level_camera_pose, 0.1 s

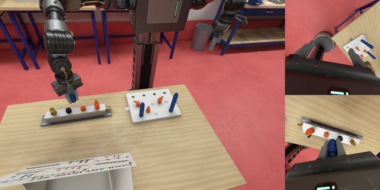R -287 572 498, 0 100 0, -72 0 -70, 24. L 430 391 792, 0 100 0, -60 0 -80, 110. Base. Camera 729, 6 72 69, 100 -8 0
R428643374500600500428500430024 L607598448500600500440500420110 B500500500

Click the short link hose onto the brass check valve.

R413644373500600500428500430000 L608598448
